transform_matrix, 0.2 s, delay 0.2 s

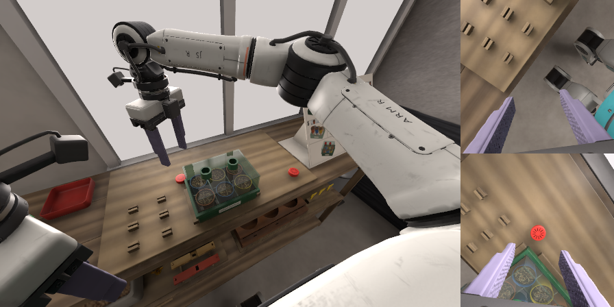R 521 -16 952, -1 0 -100, 71 -70 0, 69. L 274 137 950, 0 0 -100, -67 -74 0, 70. Base. Camera 147 -33 1245, 69 -29 -66, -39 -92 0
right matrix: 0.703 0.711 -0.009 0.521 0.711 -0.703 -0.003 -0.016 -0.008 -0.005 -1.000 0.952; gripper: 0.069
left matrix: 0.739 -0.674 -0.001 0.274 -0.674 -0.739 0.002 0.137 -0.002 -0.001 -1.000 0.950; gripper: 0.070
base: 0.000 0.000 0.000

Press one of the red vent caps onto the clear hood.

right matrix: 0.678 0.735 0.002 0.527 0.735 -0.678 0.002 -0.010 0.003 0.001 -1.000 0.879; gripper: 0.056
left matrix: 0.739 -0.674 -0.002 0.274 -0.674 -0.739 0.001 0.136 -0.002 0.001 -1.000 0.950
